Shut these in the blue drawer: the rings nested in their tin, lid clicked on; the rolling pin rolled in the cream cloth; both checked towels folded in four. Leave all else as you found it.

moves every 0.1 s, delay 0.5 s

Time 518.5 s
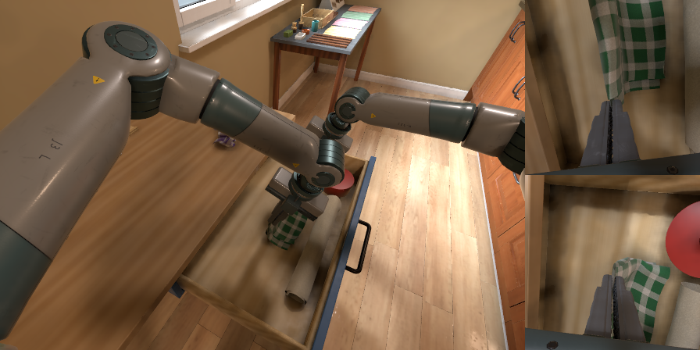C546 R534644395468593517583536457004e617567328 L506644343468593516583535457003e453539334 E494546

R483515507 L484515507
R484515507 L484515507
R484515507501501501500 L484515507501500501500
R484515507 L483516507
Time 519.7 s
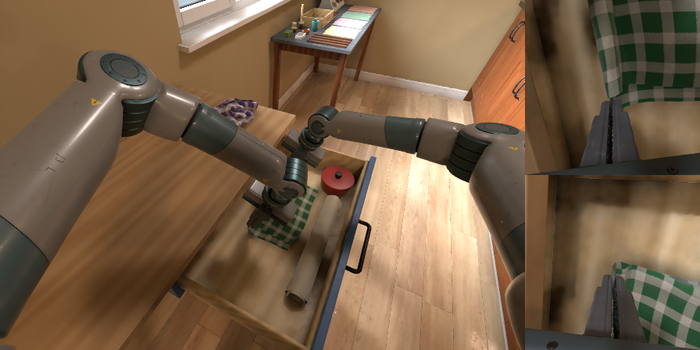C546 R518660403466592518582539457004e602578335 L491660351466592518582539458003e445548335 E494546

R494504502 L495505502
R496502501
hold
hold
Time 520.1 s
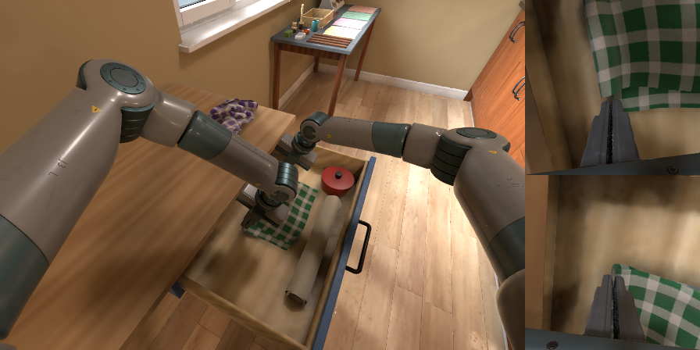C546 R514665405465592518581540458004e597581336 L487665353465592518582540458003e443551335 E494546

hold
R498498499500500500505 L497498499500500500506
R497498500500500500512 L496498500500500500512
R495497501 L495497501
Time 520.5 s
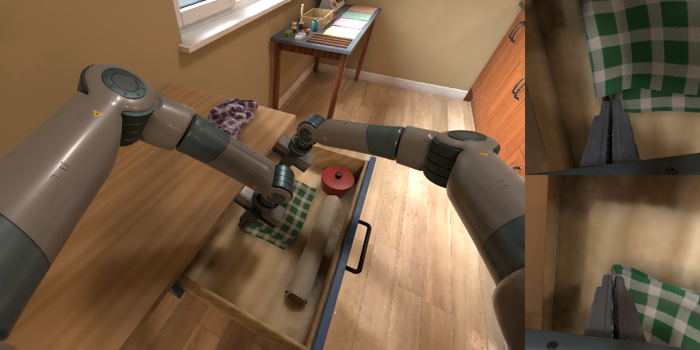C546 R512667406464591519581541458004e596582336 L485667354464591519581540458003e443552335 E494546

R495496501500500500508 L495497502500500500507
R494496501 L494496502
R495496501
L496497501
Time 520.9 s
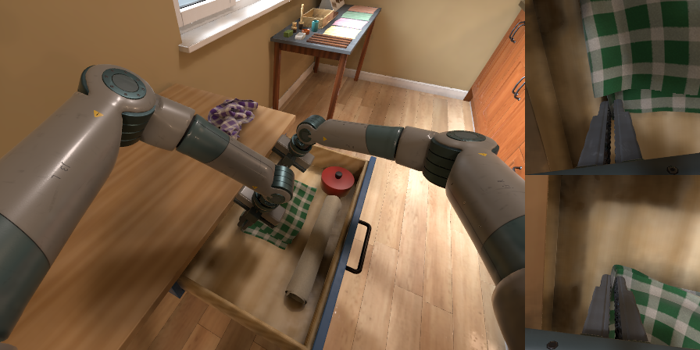C546 R512667406464591519581541458008e596582336 L485667354464591519581541458007e443552335 E494546

hold
hold
R499499499 L499499499
hold
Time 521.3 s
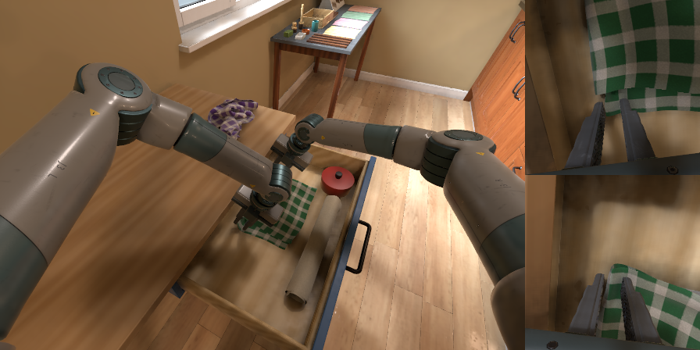C546 R511666407464591519581541458024e594582337 L483666355464591518581541458022e441551335 E494546

hold
R498497499 L498498499
R497495500 L497496500
R496492501 L495492501
R495488502 L494488502
R496482501 L495483501
R498477500 L498478499
